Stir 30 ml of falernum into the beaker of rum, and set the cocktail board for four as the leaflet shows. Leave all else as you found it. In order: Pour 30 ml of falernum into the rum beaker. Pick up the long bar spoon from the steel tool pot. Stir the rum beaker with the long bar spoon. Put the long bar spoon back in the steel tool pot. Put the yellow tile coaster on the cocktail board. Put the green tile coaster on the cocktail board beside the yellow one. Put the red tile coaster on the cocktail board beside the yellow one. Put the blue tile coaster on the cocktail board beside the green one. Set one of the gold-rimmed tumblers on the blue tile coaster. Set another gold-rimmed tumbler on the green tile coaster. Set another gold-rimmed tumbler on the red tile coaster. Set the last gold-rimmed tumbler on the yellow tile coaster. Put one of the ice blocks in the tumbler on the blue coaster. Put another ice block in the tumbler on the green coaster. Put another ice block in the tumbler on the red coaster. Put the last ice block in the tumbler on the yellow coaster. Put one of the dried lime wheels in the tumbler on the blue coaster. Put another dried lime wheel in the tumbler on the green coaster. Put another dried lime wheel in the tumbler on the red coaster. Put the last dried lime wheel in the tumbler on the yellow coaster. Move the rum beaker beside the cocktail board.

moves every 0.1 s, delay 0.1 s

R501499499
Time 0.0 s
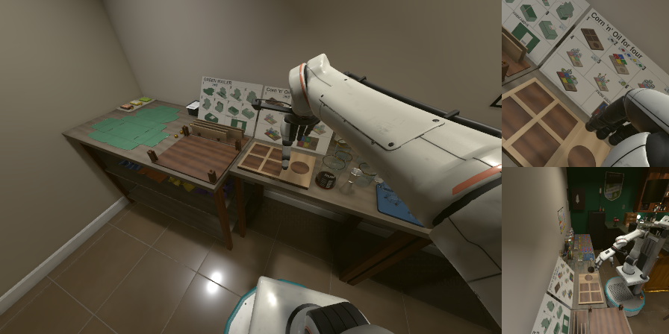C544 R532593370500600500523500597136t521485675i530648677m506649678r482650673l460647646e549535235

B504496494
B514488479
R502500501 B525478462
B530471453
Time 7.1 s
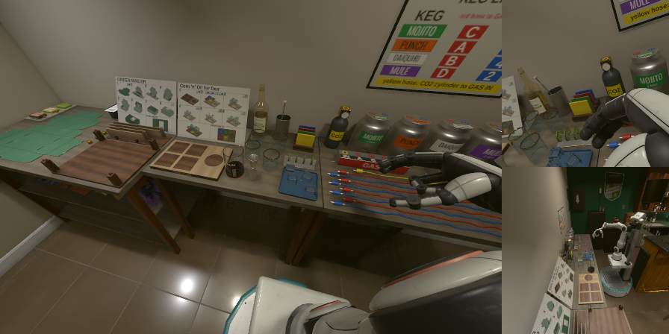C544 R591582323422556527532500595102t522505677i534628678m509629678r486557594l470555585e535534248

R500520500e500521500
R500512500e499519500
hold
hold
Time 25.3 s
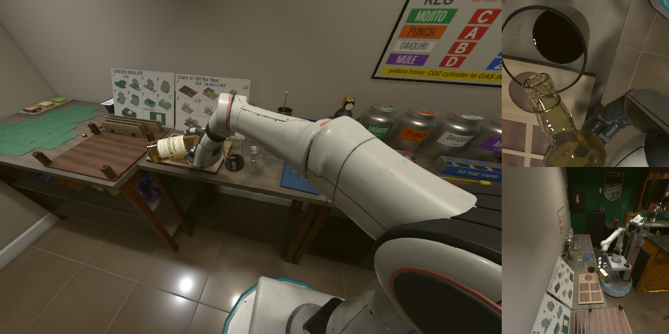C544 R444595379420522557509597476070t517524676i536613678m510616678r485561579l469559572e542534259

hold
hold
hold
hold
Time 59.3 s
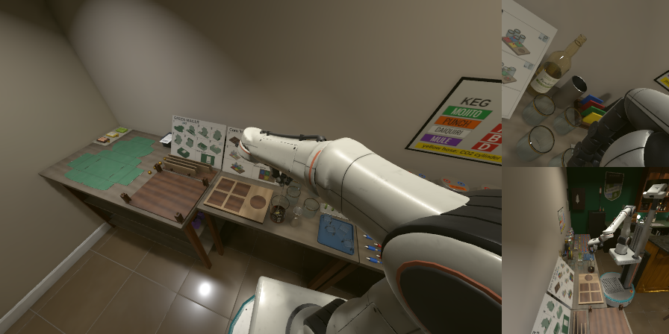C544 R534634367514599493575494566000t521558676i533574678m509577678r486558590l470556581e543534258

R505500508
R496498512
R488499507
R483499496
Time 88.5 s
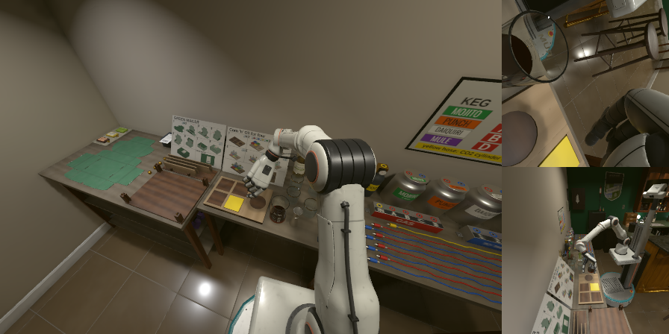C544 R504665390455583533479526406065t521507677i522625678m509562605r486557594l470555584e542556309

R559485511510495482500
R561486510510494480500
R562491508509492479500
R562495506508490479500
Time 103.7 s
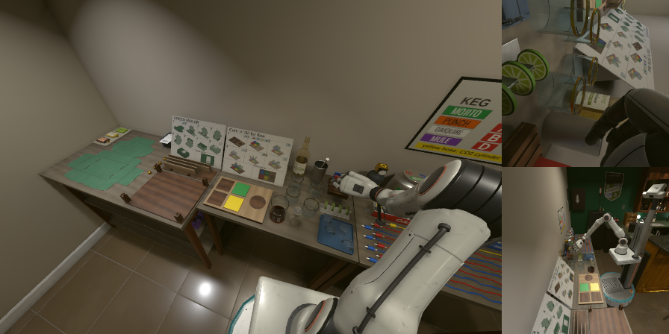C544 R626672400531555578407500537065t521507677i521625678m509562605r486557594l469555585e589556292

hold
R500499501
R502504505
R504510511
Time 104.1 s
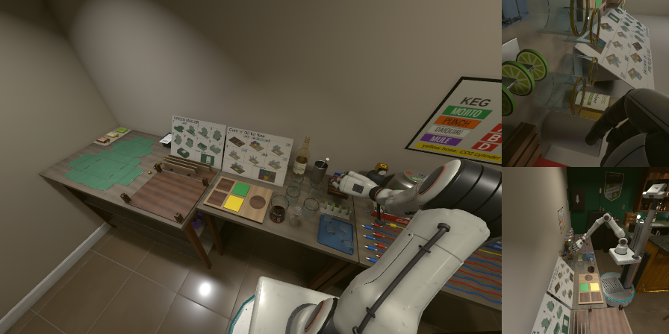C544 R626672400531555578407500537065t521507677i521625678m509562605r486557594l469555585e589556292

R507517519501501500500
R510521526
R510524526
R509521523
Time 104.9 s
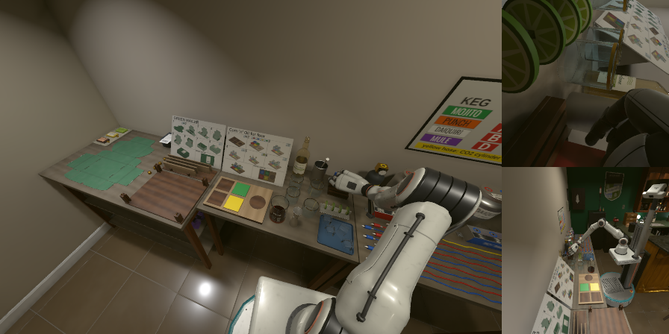C544 R633688417531555578407500538065t521507677i521625678m509562605r486557594l469555585e597573304

hold
hold
hold
hold
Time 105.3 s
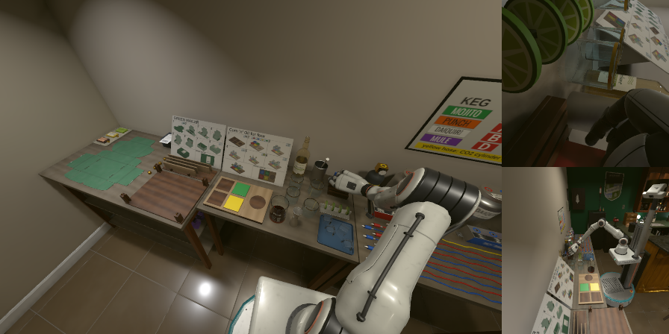C544 R633687417532554578407500538065t521507677i521625678m509562605r486557594l469555585e597573305

Rt500505500i500495500
hold
Ri500495500
Rt500504500i500495500
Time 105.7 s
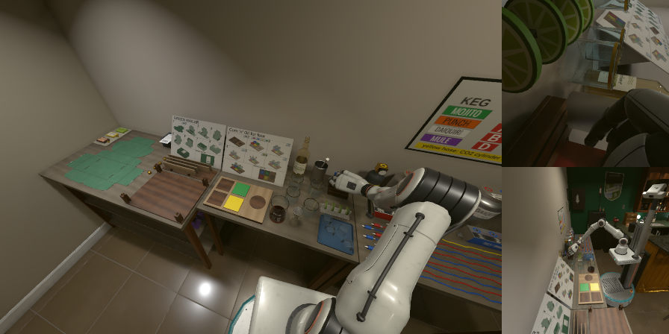C544 R633687417532554578407500538060t521511677i521622678m509562605r486557594l469555585e597573305

Rt500504500i500495500
Rt500499500i500499500
Rt500507500i500492500m500500499r500500499l501500499
Rt501516499i501484499m500500496r500500496l501501496
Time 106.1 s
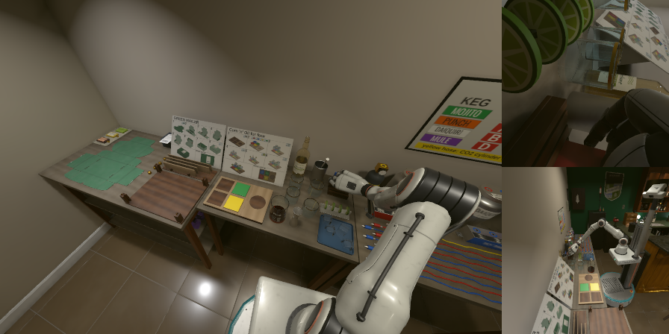C544 R633687417532554578407500538057t521512677i521619678m509562605r486557594l469555585e597573305

Rt502524498i502477498m500500495
Rt501523498m500500495r500500496l501501496
R500494500t501525498i502476498m500500495r500500496l501501497
R499485500m500500496r500500496l501501497
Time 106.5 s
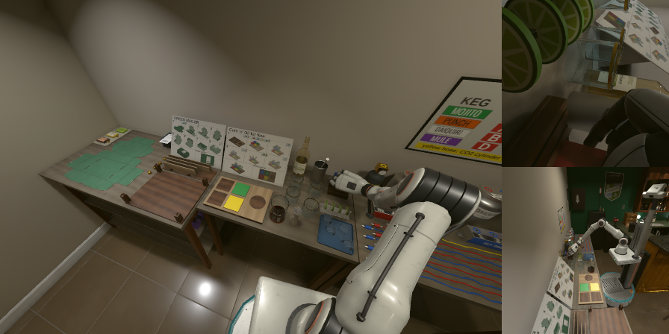C544 R633687417532554578407500538054t521514677i522617678m509562599r486557589l470557580e597573305

R499472499m500500496r500501496l500501497
R498461498500499499500i502476497m500500496r500501496l500501497
R492458495499494494500
R480463489499485485500m500500496r500501496l500501497
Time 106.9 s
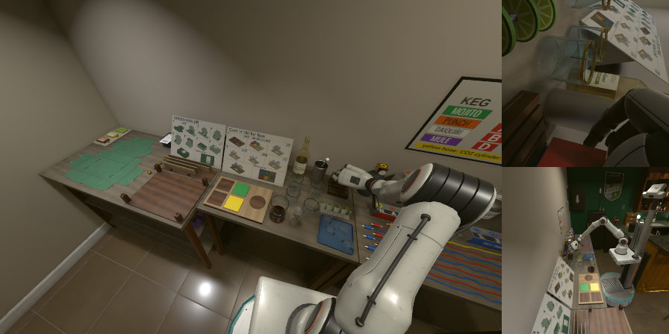C544 R632674417532553578407502536054t521514677i522617678m509562594r486558584l470558576e594567301

R466471483498478480500
R453477479497475480500m500501497r499501497l500501497
R445483479496474482500
R441489481495474485500m500502498r499502499
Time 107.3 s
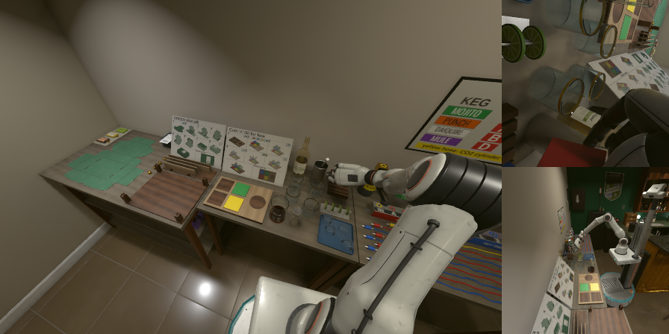C544 R616662409520548586405529505054t521514677i522617678m509562590r486558581l469559573e584555294

R439493483494474486500
R438497486494474485500
R440499489495473484500r500502499
R442500492497472482500
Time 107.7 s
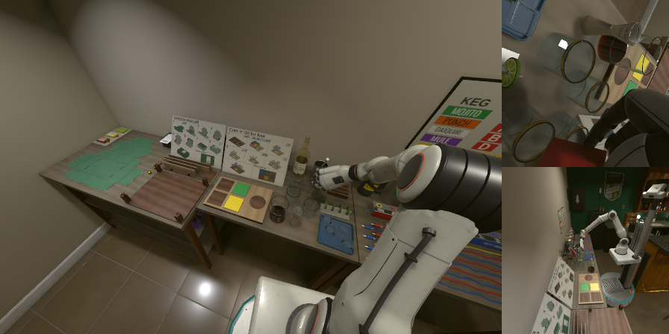C544 R589660402498551586420550468055t521514677i522617678m509564589r486560580l469559572e572546289

R447500495498472482500
R450500496499471481500
R453501497500471481500
R454501498501471482500
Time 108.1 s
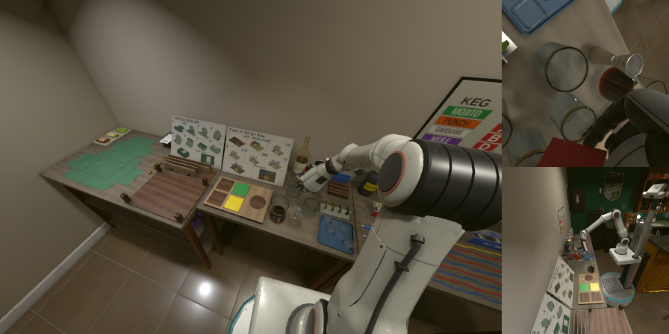C544 R568660400481555581451566443055t521514677i522617678m509564589r486561580l469559572e561543287

R455500499502471482500
R457500500503472483500
R456501499504471483500
R457502499504472483500
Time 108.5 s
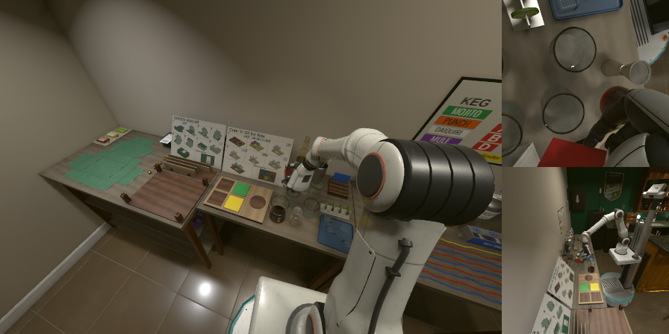C544 R547661399463560571499576435055t521514677i522617678m509564589r486561580l469559572e553542287

R457501499504471483500
R456500500505471483500
R456501500506472484500
R455501499506471485500
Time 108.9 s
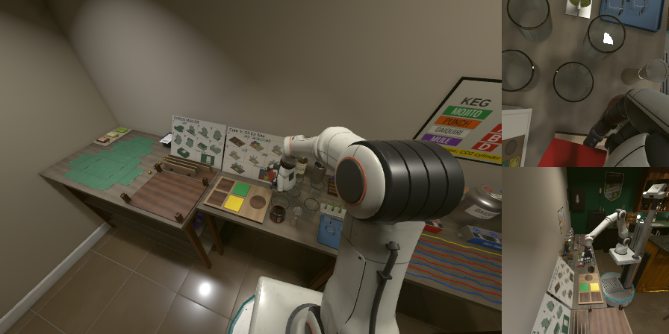C544 R525663398450568554550573455055t521514677i522617678m509564589r486561580l469559572e545541287

R456501499506471485500
R456501499507471486500
R454502499507471486500
R454502498508471486500
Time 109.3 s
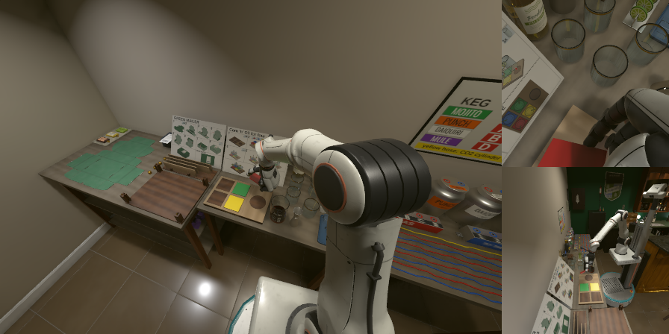C544 R505664397445575536579561491055t521514677i522617678m509564589r486561580l469559572e538542287

R455501498508471486500
R455501498508471487500
R454502498509471487500
R454503497509471487500
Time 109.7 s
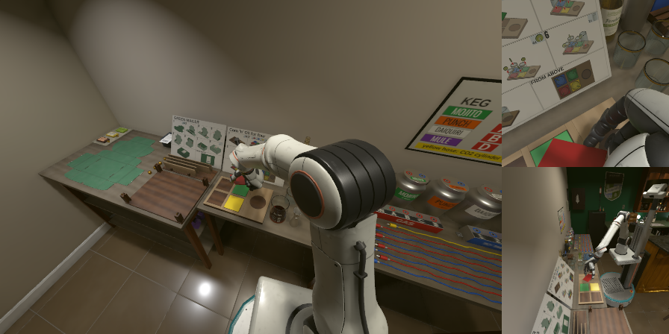C544 R485666396450584522584541535055t521514677i522617678m509564589r486561580l469559572e530543288

R454504497509470487500
R456505497509471487500
R459507497509471487500
R462510497509471487500
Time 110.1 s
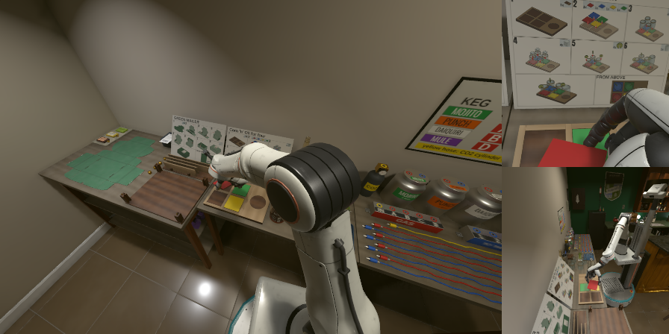C544 R466669394461591512565518574055t521514677i522617678m509564589r486561580l469559572e522546289

R470518497508474488500
R481528498505481491500t502525497i501476497
R491531499503488495500
R498525499
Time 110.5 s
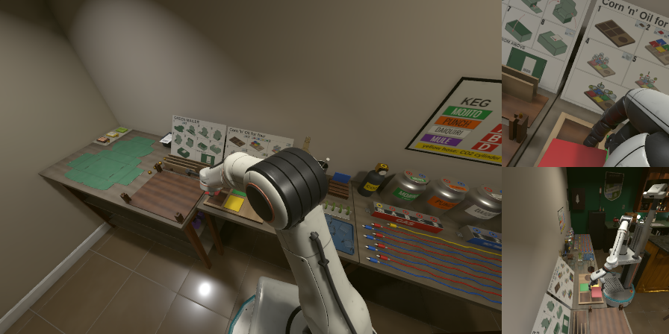C544 R455679393474596509536501593055t521514677i521617678m509564589r486561580l469559572e514551292

R502514499501500501500
hold
hold
hold
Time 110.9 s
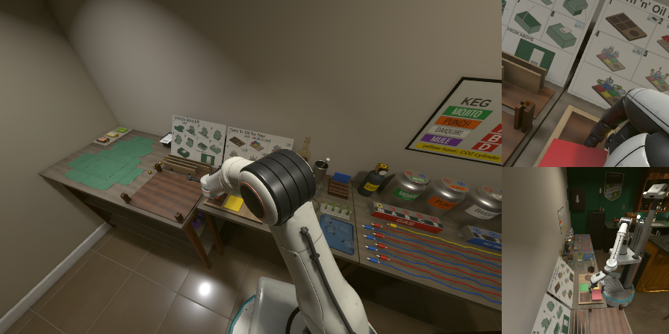C544 R454685393474596509534500594055t521514677i521617678m509564589r486561580l469559572e512554295

R501499499
hold
R501499499
R503499499
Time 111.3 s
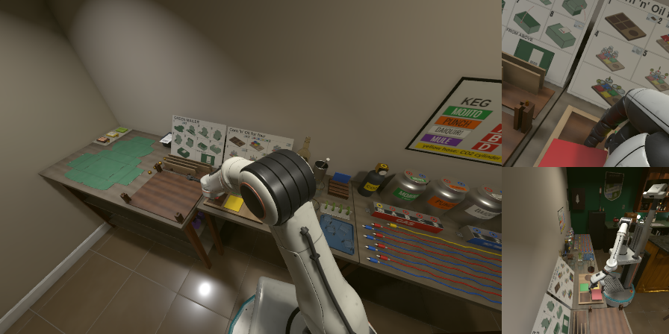C544 R454685393474596509534500594055t521514677i521617678m509564589r486561580l469559572e512554295

hold
hold
hold
R503505498500499498500
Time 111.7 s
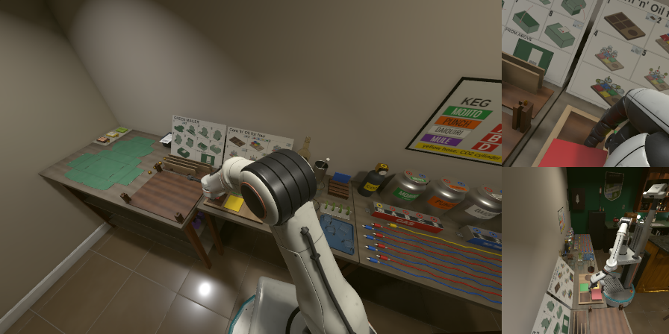C544 R455685393474596509534500594055t521514677i521617678m509564589r486561580l469559572e512554295

R505512497500499496500
R505516497500499496500
R503516498501499497500
R502514498501500498500
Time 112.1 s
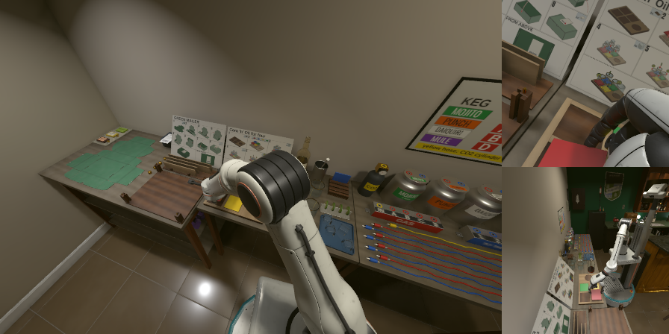C544 R457691392479597509533499594055t521514677i521617678m509564589r486561580l469559572e510556297

R500510499
R498504500
R496501500
R495499500
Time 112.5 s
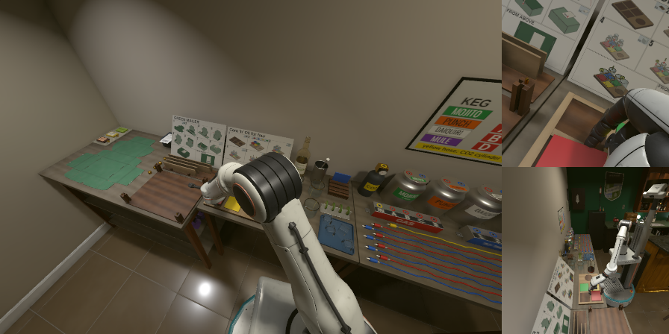C544 R456694392480597509533498594055t521514677i521617678m509564589r486561580l469559572e508558299

R496499501
hold
hold
R501499499
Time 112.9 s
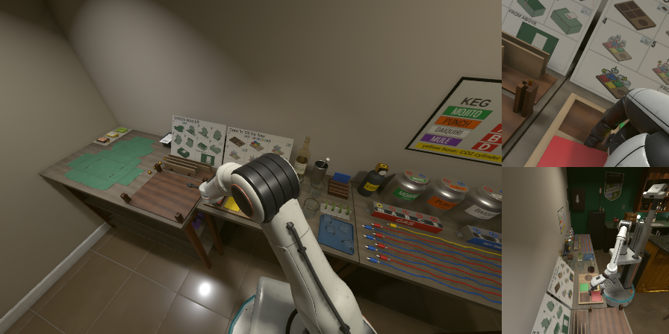C544 R455694393480598509533498594055t520514676i521617678m509564589r486561580l469559572e507559299

hold
hold
hold
hold
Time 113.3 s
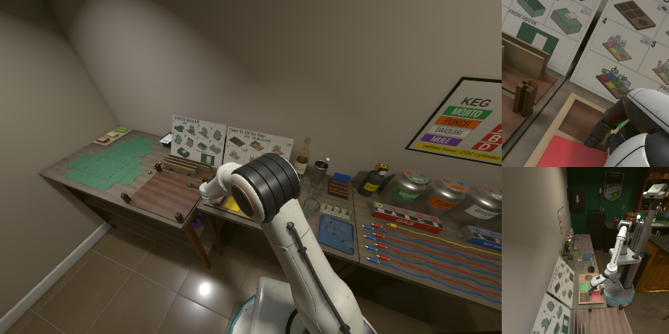C544 R455694393480598509533498594055t521514676i521617678m509564589r486561580l469559572e507559299

hold
hold
hold
Rt502523498i503477498
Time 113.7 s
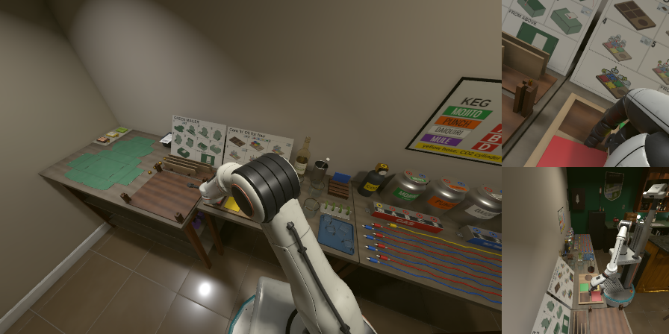C544 R455694393480597509533498594055t521514676i521617678m509564589r486561580l469559572e508559299

Rt501511500i501489500
Rt500499500i499500500
Ri500501500r501500500l499500500
Rt500499500i500501500
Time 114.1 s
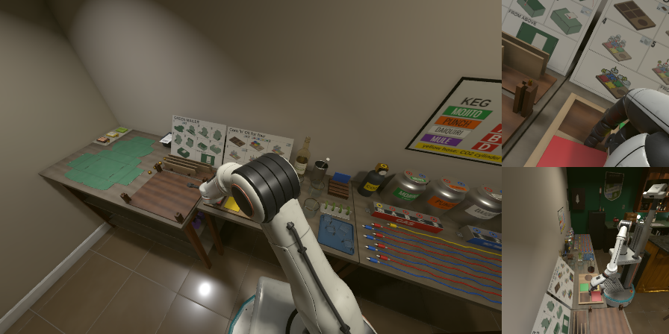C544 R455694393480597509533498594057t520512677i520618678m509564589r486561580l469559572e508559299

Rt500498500i500502500
Rt500497500i500503500
Rt501494500i500507500m500498507r499498506l502497503
Rt501496500i501505500m500497510r499498505l501499504
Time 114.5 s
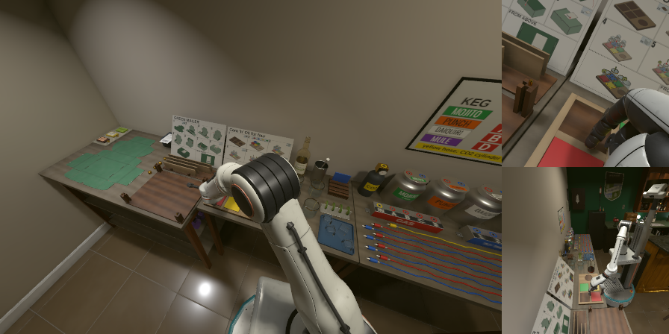C544 R455694393480598509533498594060t520511676i520620678m509564589r487561580l468559572e508559299

Rt501498500m500498512r499497510l502498508
Rm500500509l501499505
R501493499t500501500m500501506r500499507l502497505
R500484499r500500503l501498504
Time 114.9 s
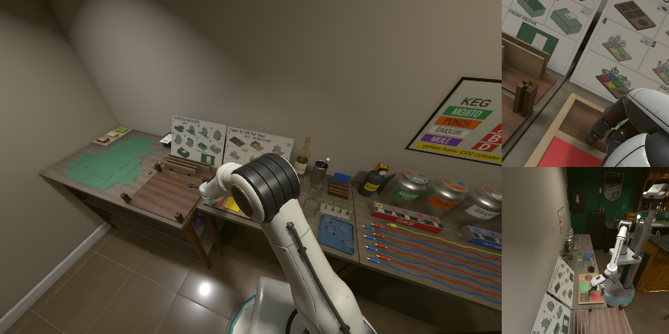C544 R455694393480598509533498594065t521507676i521625678m509561603r486558590l470556580e507559299

R501469499499501501500m500500502r500500503l500500502
R503456500499504502500l500500502
R511457501497512506500l500501502
R522470501494521512500
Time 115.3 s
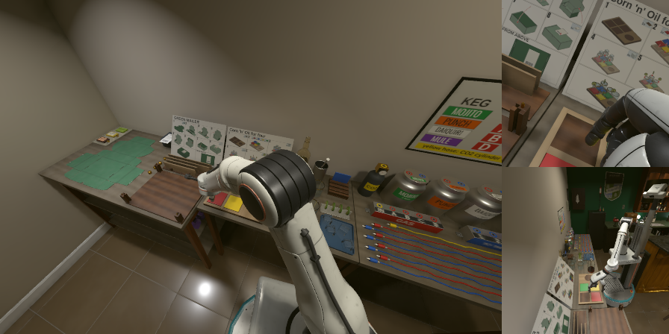C544 R456680393478597510538499593065t521508676i521625678m509562605r486558593l470555583e511554294

R532481503492528515500
R538487504492530515500
R541490503491530514500
R544492503491530514500
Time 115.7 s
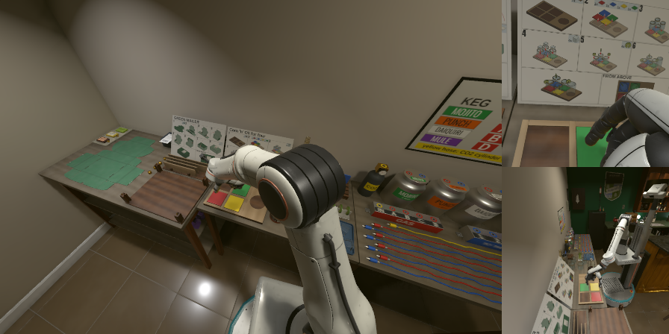C544 R468672395461591512570520569065t521508676i521625678m509562605r486558594l470556584e519548291

R545493503491530514500
R546495503491531514500
R546495503491531514500
R547496502491530514500
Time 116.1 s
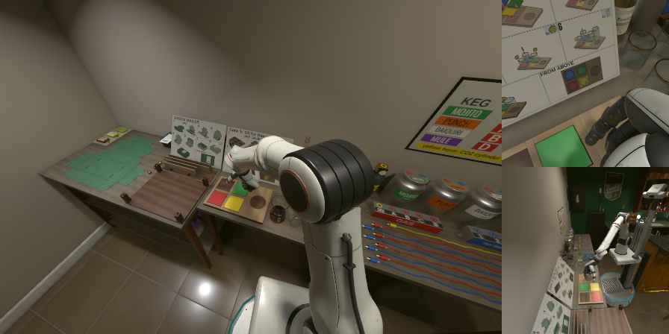C544 R486669397450584522585544528065t521508676i521625678m509562605r486558594l470556584e527546291

R546496501491529515500
R545496502492529515500
R546496502492530515500
R545496501492530515500
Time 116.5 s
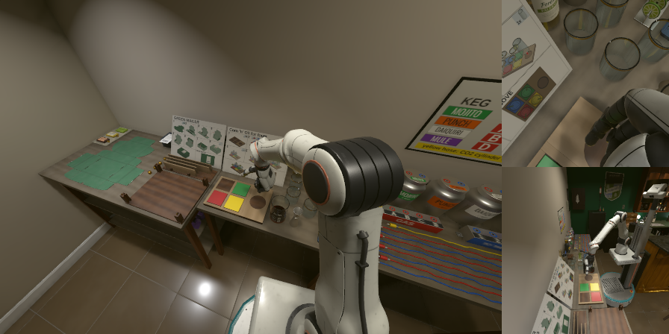C544 R505667400444575536575564484065t521508676i521625678m509562605r486558594l470556584e535545292

R544496501493529515500
R544497501494529515500
R544497500494529516500
R543497500494528517500
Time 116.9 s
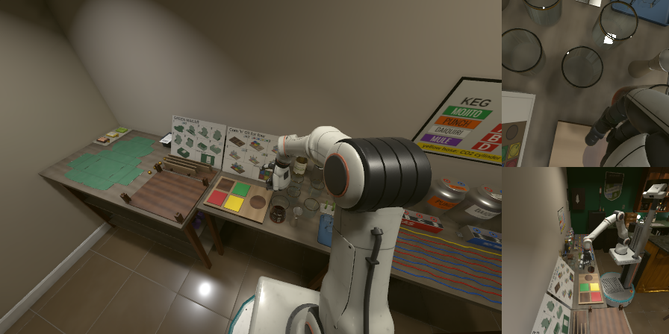C544 R522666401447568551548574452065t521508676i521625678m509562605r486558594l470556584e544544293

R543497500495528517500
R543498499495528517500
R544498499496529517500
R544499500496529517500
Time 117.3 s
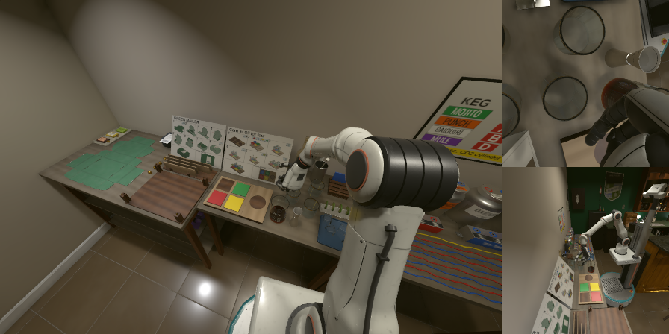C544 R544665403459560569496574433065t521508676i521625678m509562605r486558594l470556584e552545293

R544500499497528517500
R546502499497528518500
R548503499498528518500
R549504500499528518500
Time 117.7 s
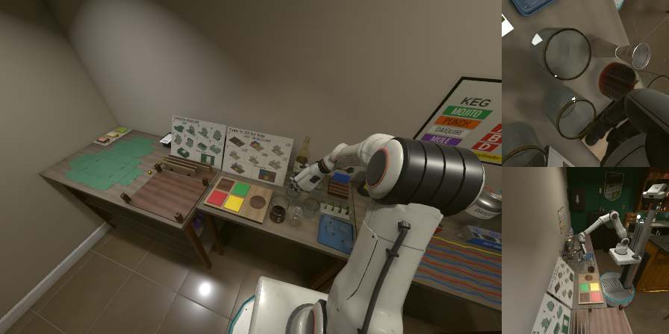C544 R564665404476556580449563441065t521508676i521625678m509562605r486558594l470556584e562546294

R550504500500528517500
R551505500500529517500
R553505501501529518500
R554505501502529518500
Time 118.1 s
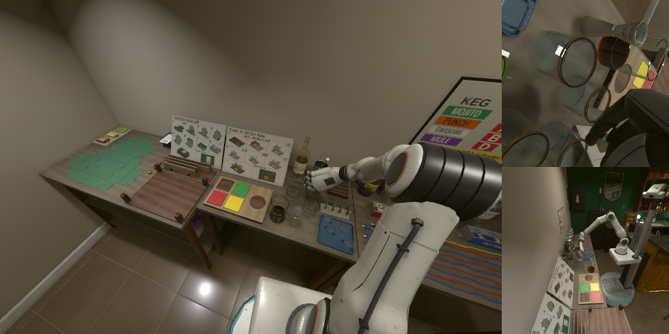C544 R584667406495554584418546466065t521508676i521625678m509562605r486558594l470556584e572550295

R556505501503529517500
R558505501503529517500
R555505501504527516500
R550504501505524514500
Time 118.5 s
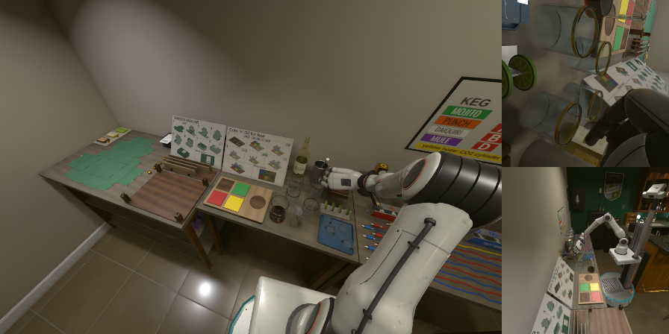C544 R613670407520554582402516513065t521508676i521625678m509562605r486558594l470556584e583555295

R538503501504518510500
R525501501503512506500
R513500500502507503500
hold
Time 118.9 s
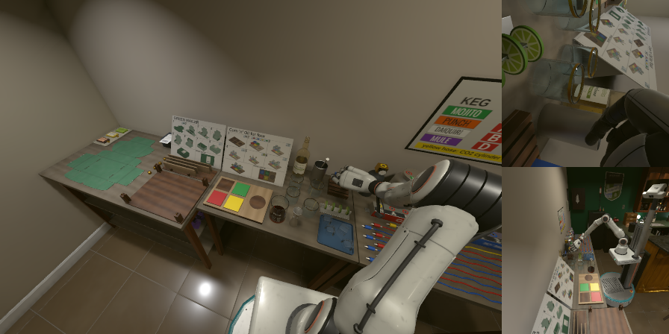C544 R628671408530555578406501535065t521508676i521625678m509562605r486558594l470556584e590559295

R499499499501501499500
hold
hold
hold
